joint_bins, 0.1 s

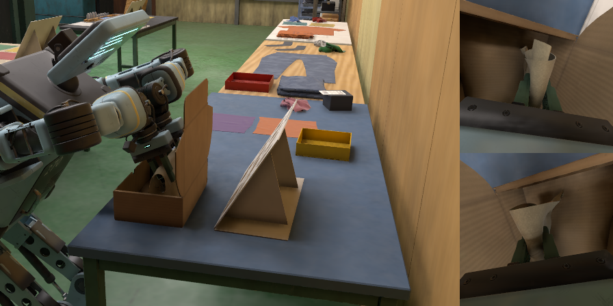R joints 149 33 -100 127 85 -83 5, 465 -106 98, 42 -1 -91, -91 2 -42, 20. L joints 146 19 -96 118 83 -84 7, 469 25 97, 43 -1 -90, 90 -3 43, 20. Torso joints 307. Base. Camera 813 -1401 662, -13 93 -34, 99 15 3

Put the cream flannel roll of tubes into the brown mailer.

128 128 129 128 132 127 128 23 127 128 129 128 132 128 127 24 128 128 128 128
